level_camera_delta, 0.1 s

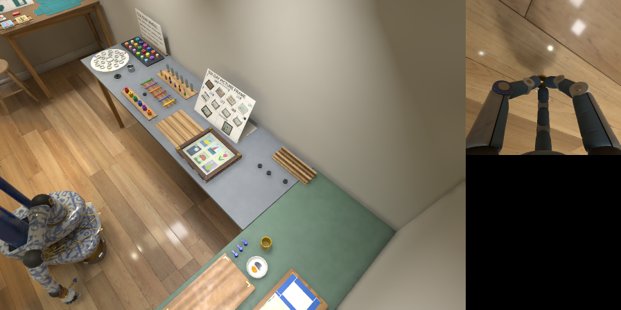R -1068 2095 329, 0 100 1, 69 0 -72, 9, tips 0 -14 146, 10 5 146, -11 6 146. Base. Camera 2186, 0 81 59, 100 0 0

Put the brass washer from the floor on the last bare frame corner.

R500481500500500500491t500516491i480489485m520489486 B500500500
